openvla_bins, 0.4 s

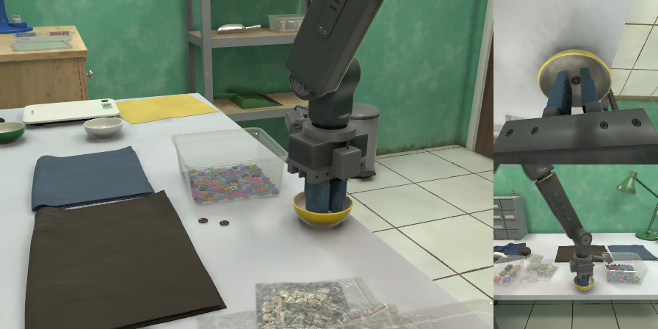R 109 55 724, 0 93 37, 84 -20 50, 16. Camera 334, -1 -94 -35

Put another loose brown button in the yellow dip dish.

128 125 127 128 127 127 75
